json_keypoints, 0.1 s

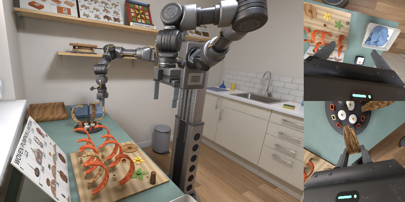R 470 -343 189, 0 -2 -100, -52 -86 2, 36. L 431 430 442, 0 0 -100, 0 100 0, 110. Base. Camera 782 945 598, -49 -84 -25, -87 49 7
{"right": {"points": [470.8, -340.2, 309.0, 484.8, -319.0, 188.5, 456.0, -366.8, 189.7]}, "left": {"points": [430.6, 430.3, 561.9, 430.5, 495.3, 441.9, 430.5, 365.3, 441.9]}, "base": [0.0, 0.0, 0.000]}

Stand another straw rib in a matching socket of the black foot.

{"right": {"points": [468.5, -338.3, 300.9, 474.6, -333.3, 180.7, 463.9, -350.6, 181.2]}, "left": {"points": [430.3, 430.1, 562.0, 430.4, 495.1, 442.0, 430.4, 365.1, 442.0]}}
